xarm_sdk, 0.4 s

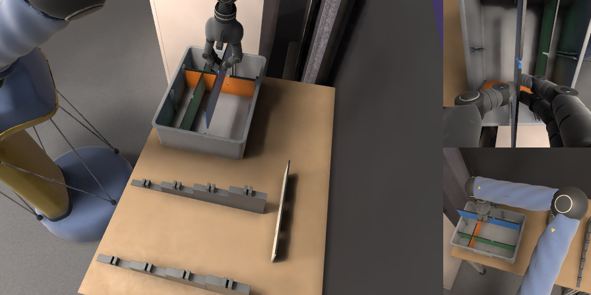R 703 -357 231, -4 8 -100, -76 65 8, 0, tips 0 -10 176, 15 10 178, -15 10 177. Base. Camera 362 -1062 928, 23 50 -83, 89 -45 -2
arm.set_servo_cartesian([702.5, -356.5, 230.7, 175.6, 2.0, -130.5])
arm.set_gripper_position(0)
arm.move_thumb(0.0, -10.3, 175.7)
arm.move_index(15.2, 10.0, 177.6)
arm.move_middle(-15.2, 10.1, 177.4)
base.move(0.0, 0.0, 0.0)

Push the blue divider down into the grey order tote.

arm.set_servo_cartesian([699.6, -357.6, 216.5, 175.9, 2.2, -131.0])
arm.move_thumb(0.0, 10.4, 164.5)
arm.move_index(15.2, -6.8, 169.8)
arm.move_middle(-15.2, -6.5, 169.6)
base.move(-0.1, -0.1, 0.0)
